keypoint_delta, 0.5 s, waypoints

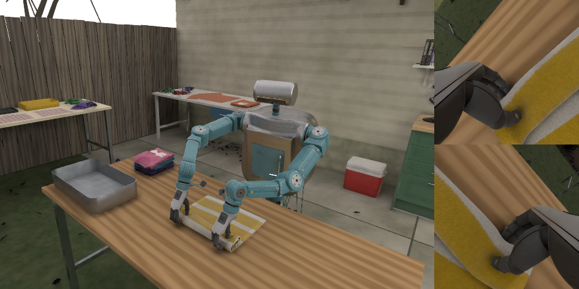R -139 750 1086, 17 96 21, -59 27 -76, 35, tips 15 22 124, 21 72 125, 4 72 125. L 42 749 929, 18 96 20, 64 -27 72, 32, tips 15 -25 124, 21 -71 124, 4 -72 125. Base. Camera 1576, 1 34 94, 100 -2 0

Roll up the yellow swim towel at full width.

R507495510472515463510494513t502516497i500490498m500492499 L509496510471513468508495510t501487498i500510499m500508499 B500500500
